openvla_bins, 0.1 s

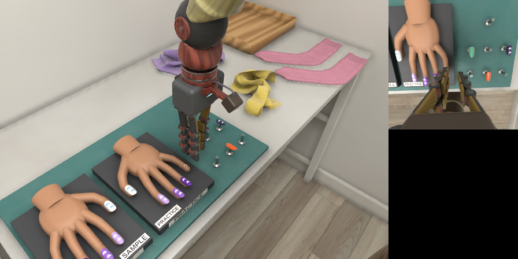R 3 35 665, -3 73 69, 67 -49 55, 20. Camera 586, 2 -73 -68

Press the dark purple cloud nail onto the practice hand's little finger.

136 116 141 128 128 128 49
